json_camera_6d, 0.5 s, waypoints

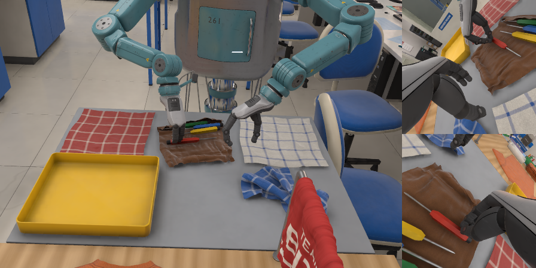R -72 12 1142, -5 75 66, 20 66 -73, 0, tips 14 41 124, 21 49 125, 4 48 124. L 116 15 1059, -7 90 43, 96 -5 26, 61, tips 15 -9 124, 21 -85 125, 4 -85 125. Base. Camera 685, 5 -83 -56
{"right": {"position": [-0.072, 0.012, 1.142], "rotation": [0.980, -0.096, 0.176, 0.195, 0.657, -0.728], "gripper": 0.000, "thumb": [0.014, 0.041, 0.124], "index": [0.021, 0.049, 0.125], "middle": [0.004, 0.048, 0.124]}, "left": {"position": [0.116, 0.015, 1.059], "rotation": [-0.259, -0.437, 0.861, 0.963, -0.051, 0.264], "gripper": 0.061, "thumb": [0.015, -0.009, 0.124], "index": [0.021, -0.085, 0.125], "middle": [0.004, -0.085, 0.125]}, "base": [0.000, 0.000, 0.000]}

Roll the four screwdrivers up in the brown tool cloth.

{"right": {"position": [-0.069, 0.006, 1.144], "rotation": [0.979, -0.094, 0.183, 0.200, 0.646, -0.737], "gripper": 0.006, "thumb": [0.015, 0.033, 0.124], "index": [0.022, 0.059, 0.126], "middle": [0.004, 0.059, 0.125]}, "left": {"position": [0.116, 0.015, 1.059], "rotation": [-0.260, -0.437, 0.861, 0.963, -0.051, 0.264], "gripper": 0.061, "thumb": [0.015, -0.009, 0.124], "index": [0.021, -0.085, 0.125], "middle": [0.004, -0.085, 0.125]}, "base": [0.000, 0.000, 0.000]}
